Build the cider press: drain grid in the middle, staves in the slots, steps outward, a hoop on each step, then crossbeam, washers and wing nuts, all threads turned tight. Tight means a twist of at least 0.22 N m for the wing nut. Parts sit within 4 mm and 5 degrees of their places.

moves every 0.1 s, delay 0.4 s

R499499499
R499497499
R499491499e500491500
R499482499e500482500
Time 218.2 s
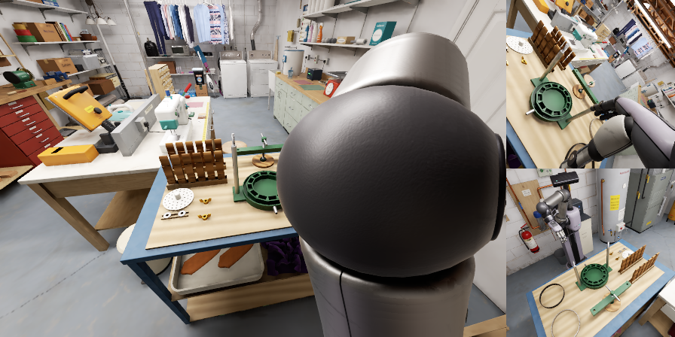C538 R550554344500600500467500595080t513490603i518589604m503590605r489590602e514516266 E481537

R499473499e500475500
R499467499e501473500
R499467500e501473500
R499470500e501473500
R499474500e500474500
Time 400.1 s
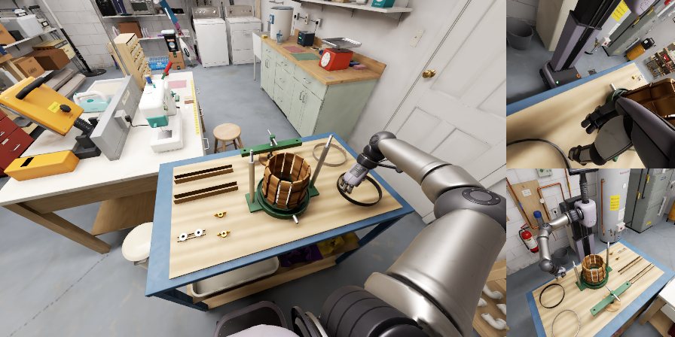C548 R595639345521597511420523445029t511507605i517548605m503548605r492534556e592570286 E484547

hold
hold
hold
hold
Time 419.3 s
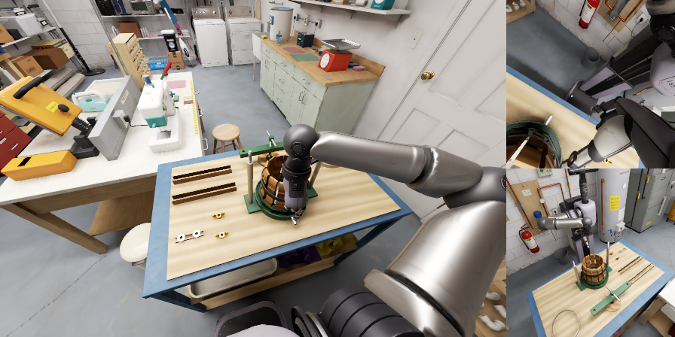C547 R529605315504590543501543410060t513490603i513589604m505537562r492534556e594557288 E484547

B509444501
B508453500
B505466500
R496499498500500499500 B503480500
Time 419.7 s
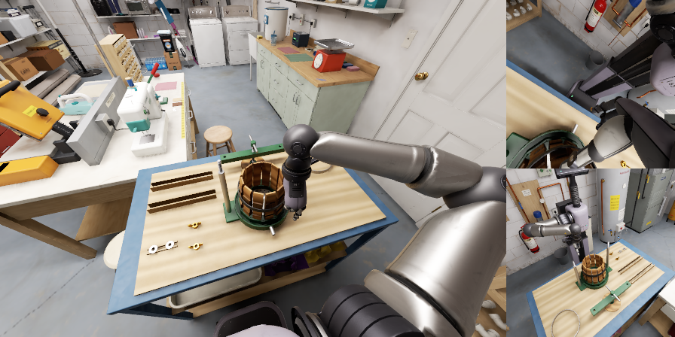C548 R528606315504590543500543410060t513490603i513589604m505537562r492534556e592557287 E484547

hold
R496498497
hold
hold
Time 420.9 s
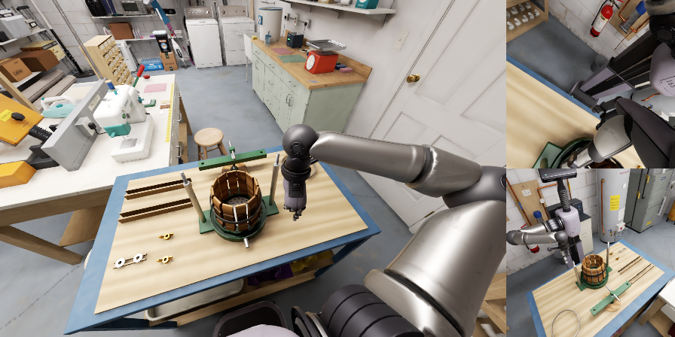C548 R528606314504590543501543410060t513490603i513589604m505537562r492534556e589557286 E484547

R483491507495522494500t500515501i500489501
R480489510493527493500t500512500i500488500
R478488512492530493500t500512500i500488500
R478488513491531493500t500507500i500487500
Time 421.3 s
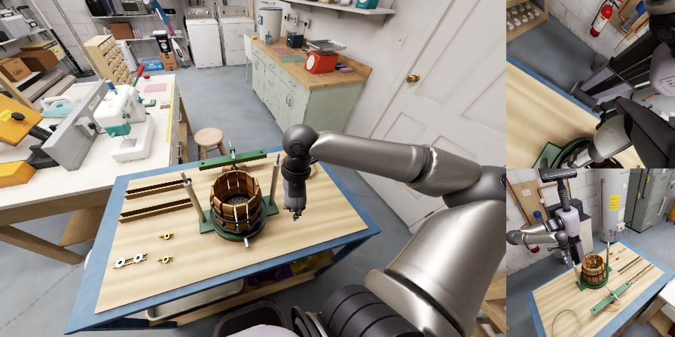C548 R527605315508591541496542409052t513496604i513585605m505537562r492534556e587555288 E484547

R477488514491531494500t500507500i500489500
R477489516490530494500i500495500
R476488519490530495500t500502500i500497500
R476488522489530497500t500502500
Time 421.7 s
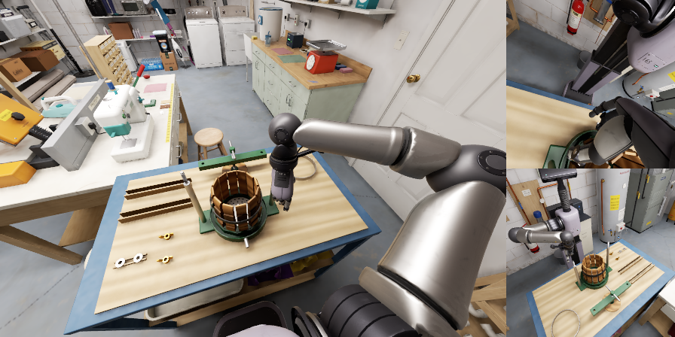C548 R522602318525592529472536411032t513509605i513571605m505537562r492534556e577549294 E484547

R476488526488531498500t500502500i500496500e473503516
R475487530488530500500t501514497i501485497m500500498r500500498
R475489535488530501500t500505499i500495499m501500500r500500499
R475492539489530502500t500499500i499503500m500500501r500500501
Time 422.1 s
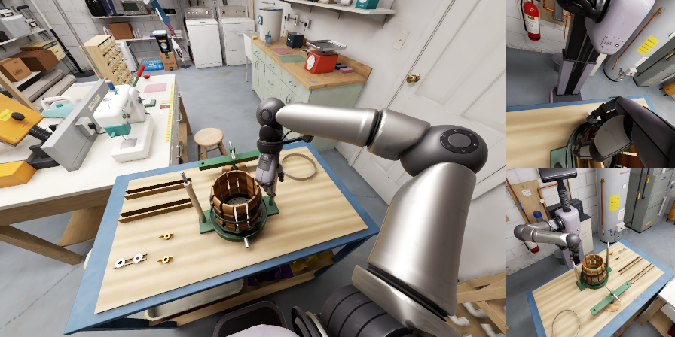C548 R514598323539592505443528423023t513514605i513564605m505537562r492534556e567546299 E484547

R476499542489531503500r500500501
R478507543490531504500
R481517543491531505500
R484526540492531505500
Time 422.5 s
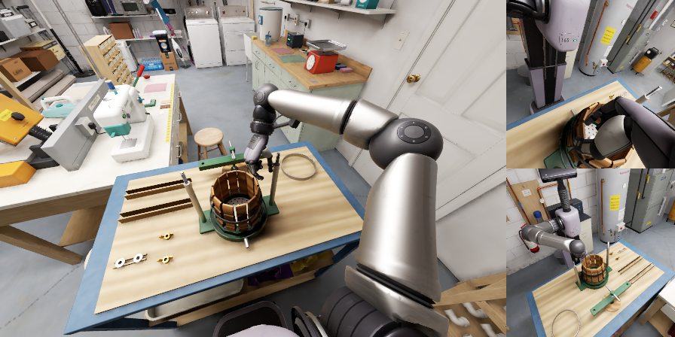C548 R505594335534590474416517448013t513521604i513556604m506537562r492534555e556548305 E484547

R486533534493532505500
R488538526493531505500
R489541513494530506500
R490541501495526506500
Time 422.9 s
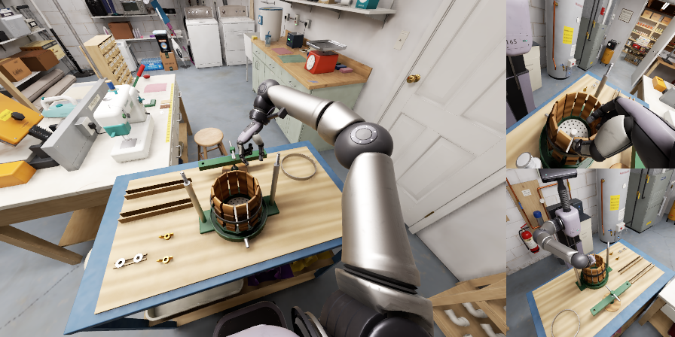C548 R497598349516587454402508481020t513516604i512562605m505537563r492534556e546556311 E484547

R492534490497518504500
R494524485498510502500
R496513487
hold
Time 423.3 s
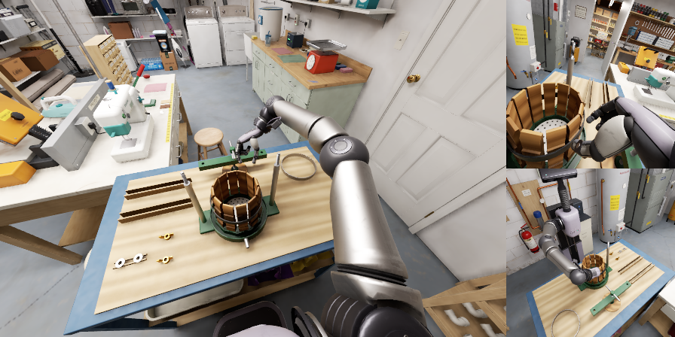C548 R493612355492583445401502516020t513516604i512562605m505537563r492534556e550564312 E484547

hold
hold
hold
hold
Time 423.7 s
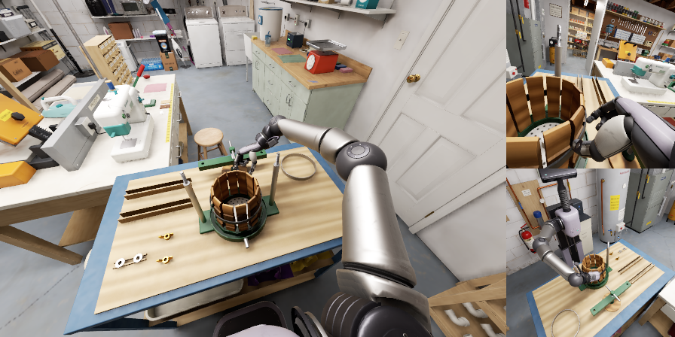C548 R491618352486582444403500525020t513516604i512562605m505537563r492534556e555565311 E484547

hold
R499498498
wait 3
R500504499
R500508500
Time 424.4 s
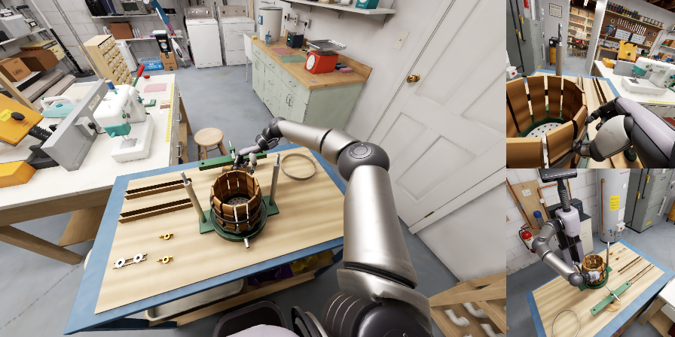C548 R491618351486582444403500525020t513516604i512562605m505537563r492534556e556565310 E484547

R500512500e500510501
R499513500
R499510499
Ri500500501
hold
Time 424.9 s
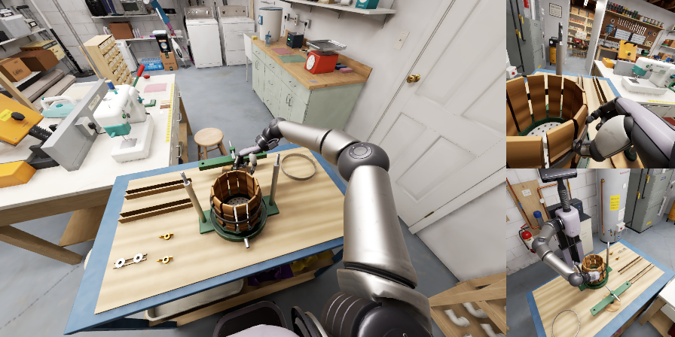C548 R491620352486582444403500525020t513516604i512562605m505537563r492534556e555566311 E484547

hold
hold
Ri500499500
hold
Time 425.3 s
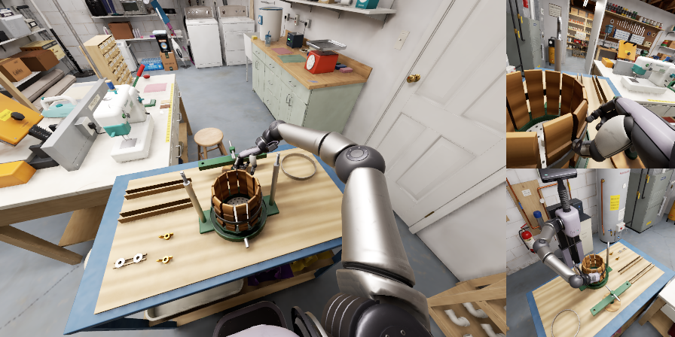C548 R491622352485582444403500525021t513516604i512563605m505537563r492534556e555568311 E484547

hold
R499505497
R499510497
R499514498
R500517498t499500501
R499517498
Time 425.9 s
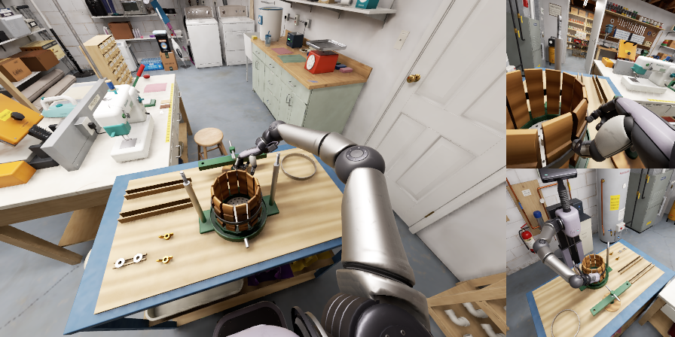C548 R491622352485582444403500525021t513516604i513563606m505537563r492534556e555568311 E484547

R500516497i500498499
R499513497t499499500
R499510496t499499500
Ri500499500
